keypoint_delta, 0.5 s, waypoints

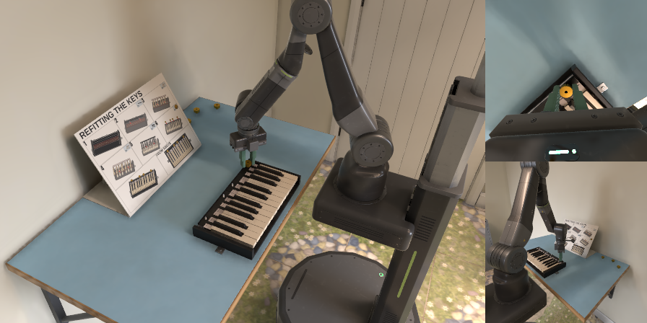R 26 943 1163, 0 100 0, 91 0 41, 24. Base. Camera 1004, 1 63 78, 100 -1 0

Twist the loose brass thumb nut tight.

R501501500527499529475499465 B500500500
